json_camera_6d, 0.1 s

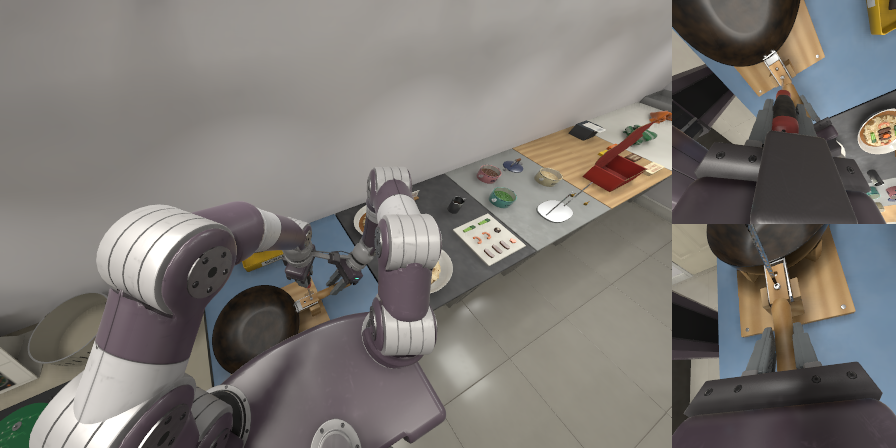R -12 230 809, -58 74 34, -42 -63 66, 27. L -90 158 665, 0 61 79, 28 -76 59, 30. Base. Camera 892, 0 -61 -79
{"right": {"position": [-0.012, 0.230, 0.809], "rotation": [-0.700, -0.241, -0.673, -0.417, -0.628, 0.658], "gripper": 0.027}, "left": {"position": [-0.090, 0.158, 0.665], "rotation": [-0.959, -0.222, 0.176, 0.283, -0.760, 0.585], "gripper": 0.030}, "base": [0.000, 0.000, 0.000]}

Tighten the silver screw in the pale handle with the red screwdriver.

{"right": {"position": [-0.012, 0.229, 0.808], "rotation": [-0.699, -0.240, -0.674, -0.416, -0.630, 0.656], "gripper": 0.017}, "left": {"position": [-0.092, 0.159, 0.665], "rotation": [-1.000, 0.009, -0.004, -0.010, -0.796, 0.605], "gripper": 0.021}, "base": [0.000, 0.000, 0.000]}
